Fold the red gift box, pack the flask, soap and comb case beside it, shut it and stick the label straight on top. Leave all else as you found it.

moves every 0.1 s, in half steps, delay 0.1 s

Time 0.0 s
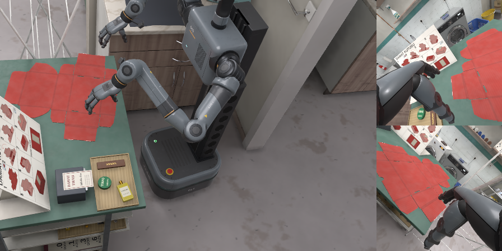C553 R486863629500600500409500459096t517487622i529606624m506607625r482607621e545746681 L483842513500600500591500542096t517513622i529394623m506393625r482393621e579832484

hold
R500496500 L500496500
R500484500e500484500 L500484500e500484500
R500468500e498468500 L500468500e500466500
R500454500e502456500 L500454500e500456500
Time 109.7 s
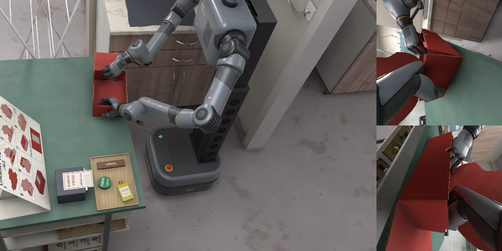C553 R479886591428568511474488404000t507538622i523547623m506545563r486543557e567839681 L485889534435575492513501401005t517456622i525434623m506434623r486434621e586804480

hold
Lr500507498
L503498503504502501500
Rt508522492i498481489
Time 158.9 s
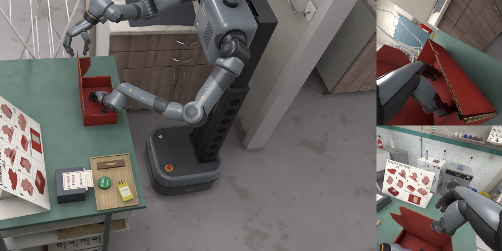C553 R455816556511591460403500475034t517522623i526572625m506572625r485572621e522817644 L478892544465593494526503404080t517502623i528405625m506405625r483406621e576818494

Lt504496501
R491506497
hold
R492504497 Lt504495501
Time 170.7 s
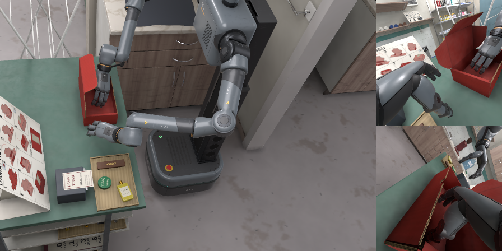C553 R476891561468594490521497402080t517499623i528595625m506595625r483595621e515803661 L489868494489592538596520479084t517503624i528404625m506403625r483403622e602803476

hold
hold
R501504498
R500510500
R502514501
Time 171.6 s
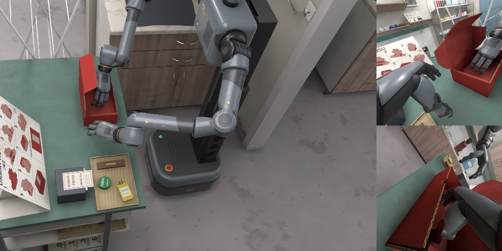C553 R476892561467594489521496402081t516497623i528594625m506595625r483595621e515804660 L490868494489592538596520479084t517503624i528404625m506403625r483403622e602803476

R499522504t501502501i500502500
hold
hold
Ri500503500 L480500497504496499500t500499500i500501500m500501500
R499526504t502502501 L461498496508490501500t500493500i499506500m500506500r500505499
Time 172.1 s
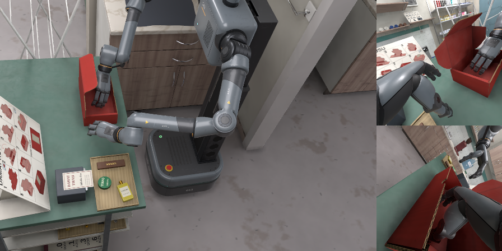C553 R477892561467594489521496402080t516498624i528594625m506595625r483595621e515804660 L490868494489592538596520479084t517503624i528404625m506403625r483403622e602803476

Rt502502501 L453498495510488502500t500488500i499511500m500511500r501510499
Rt502503501 L453498494510488502500t500488500i499511500m500512500r501511500
Ri500504500 L455498494510490502500t500489500i499511500m500512500r501512500
Rt501502500i500501500m500499500 L455498494508490501500t500489500i499511500m500512500r501512500
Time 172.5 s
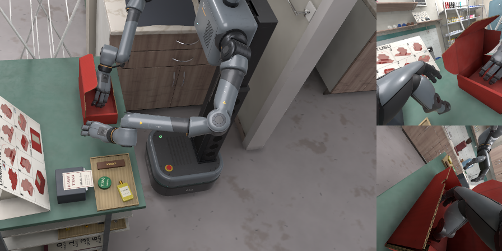C553 R477892561467594489521496402080t516498624i528593625m506595625r483595621e515804660 L480866494484588545597523490058t517490624i527416625m506416625r484415621e595807479

Rt501506501i500497500m500498500 L456498497508488501500t500498500i500501500m500501500r501507500
Rt501511501i500495500m500497500 L458498499508488503500t501489499i500506499m500503499r501506500
Rt501512501i500494500m500497500 L463500514506492502500t500499500i500503500m500503500
Rt501511501i500496501 L472502530504496499500t500497500
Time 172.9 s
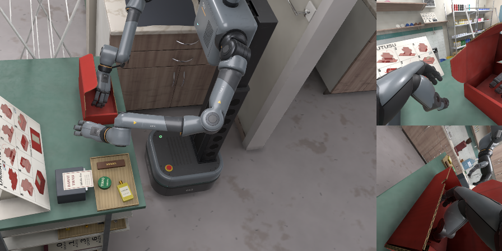C553 R477892561467594489521496402078t515498624i528593625m506592625r483595621e515804660 L472865495480585548597524498042t517481623i526424624m506422624r485424621e590809481

Rt502508501i500497501m500501500 L482504544t500493499i500505500m500504500
Rt502505501i500498501 L490504545t500499500i500501500m500501500e501494496
Rt502504500i500499500 L509506533e517490489
Rt502502500m500501500 L529506519
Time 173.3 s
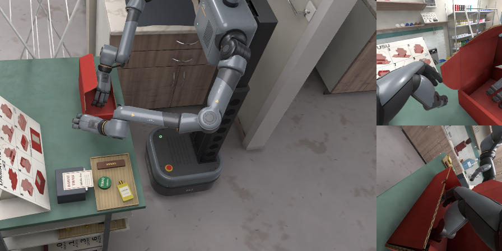C553 R477892561467594489521495402078t515499624i528593625m506593625r483595621e515804660 L471865504479585548597524499037t517479623i526426625m506425625r485425621e590808481

Ri500500499m500501500 L539508514
L541506517
Rt502502501m500501500 L537506526
R498526506i500501501 L532504535
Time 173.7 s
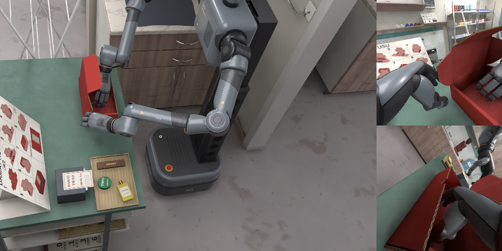C553 R477892560467594489521496402079t515498623i528593624m506594625r483595621e515804660 L479866507479585548597524499040t517481624i526424625m506425625r485425621e596807478

L522504544
Rt502502500 L512504549
R498528506i500502500 L501502549i500502500
Rt502502500 L490504550
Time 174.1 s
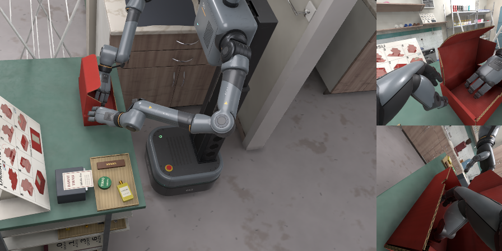C553 R477892560467594488521495402079t515498623i528592625m506594625r483595621e515804660 L484866516479585548597524499040t517481624i526424625m506425625r485425621e601806477

L478504547
L474504542i500501499
L481502523
Rt502501501 L494502500i500498500
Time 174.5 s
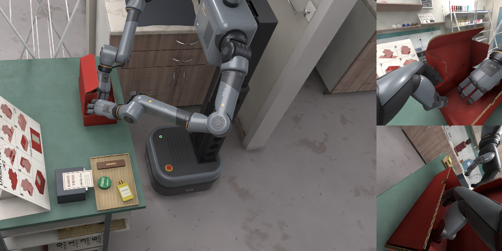C553 R477892561467594488521495402079t515498623i528593625m506594625r483595621e515804660 L481866525479585548597524499038t517481624i526428624m506425625r485425621e599813481

L511504470
L524506441i500497501
Rt502501500 L525506415i500497501
L517504406i500498500
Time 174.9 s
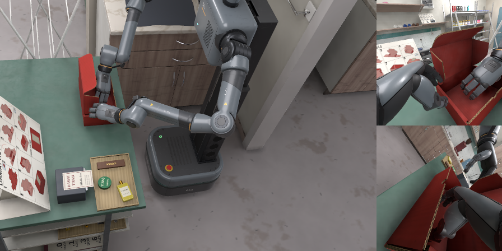C553 R477892561467594489521495402079t515498624i528593625m506594625r483595621e515804660 L486866514479585548597525499040t517481624i526425625m506425625r485425621e603805476

Rt502502500i500501500 L504502436
L497502478501500498500i500501500
hold
Rt502501501
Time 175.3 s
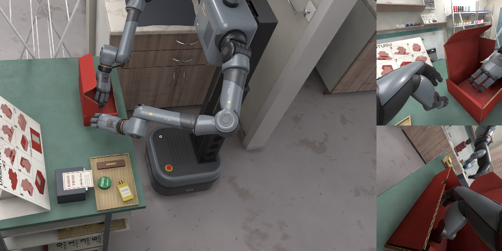C553 R477892561467594488521495402079t515498623i528593625m506594625r483595621e515804660 L487866507479585548597525499040t517481624i526425625m506425625r485425621e604801475

hold
Ri500501500
Rt502501500 L492504497
Rt502503500i500501500 L491508497
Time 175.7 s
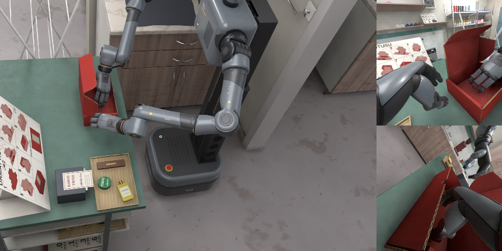C553 R477892560467594489521495402079t515498624i528592625m506594625r483595621e515804660 L487866506479585548597524499039t517481624i526425625m506425625r485425621e604802475

Rt502504500
Rt502503500
hold
Rt502502501
R499524504i500501500 L496504494t500502500i500499500m500499500r500499500
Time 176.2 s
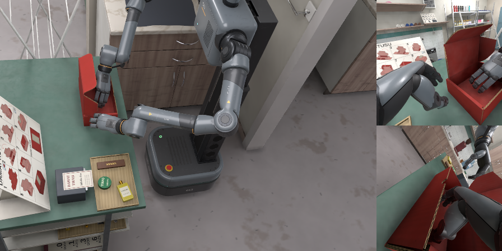C553 R477892561467594488521495402079t515498623i528593625m506594625r483595621e515804660 L487866506479585548597524499039t517481624i526425625m506425625r485425621e603802475

R501494504505500498500t502501501m500501500 L507506470491492495500t500507500i501493500m500493500r499493500
R502454505507498494500t502499500i500503500m500502500r500501500 L521508442481484489500t500511500i501489500m500489500r499489500
R512420509505502491500t501497500m500503500r500502500 L532504429477480487500
R529414521506510489500i500502500 L539502427475480487500
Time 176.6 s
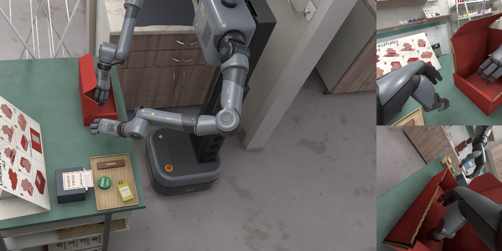C553 R477886561470595491521498402080t517499624i528595625m506595625r483595621e514801662 L489867497481590539598519505055t517489624i527417625m506417625r484417621e605798473

R541426539505516487500 L539500427475480487500
R543438552505522487500 L536502426475480487500
R531462567503532491500 L532506424475478487500
R514480579502542494500 L530508424473478486500
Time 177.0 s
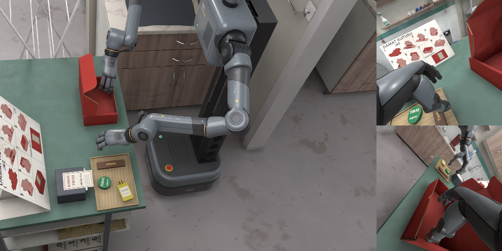C553 R486870572478598499503500400084t517497624i528596625m506597625r483597621e517794678 L499868478486598517598510519061t517492624i527414625m506414625r484414621e614795473

R499492589501548498500 L532506424474480484500
R491498595500550500500 L534506425474480484500
R483496592498550499500 L534504425475480487500
R475488585494548498500e545492557 L534508425475480487500
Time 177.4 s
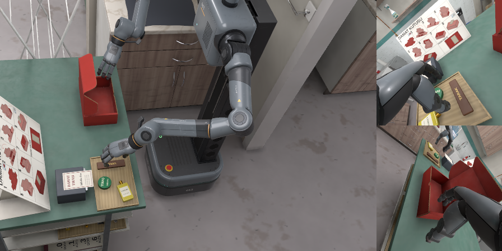C553 R485868592480598506467499406084t517497624i528596625m506597625r483597621e528797694 L506869461496600497594505533061t517492624i527414625m506414625r484414621e617794472

R460470568479540499500 L531510426473480486500
R447452551464532500500 L528514429475480487500
R439440544458528499500 L527532431483486489500
R439436539455526501500 L527550433491492495500
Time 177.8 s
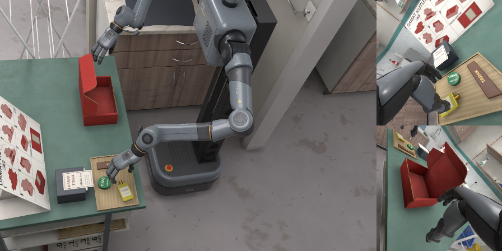C553 R474859604481598489444480420084t517497624i528596625m506597625r483597621e538793705 L513873445507598480589502545061t517492624i527414625m506414625r484414621e617796473

R459456525468518501500 L519542454
R484484509 L507518481498500499500
R496498501
hold
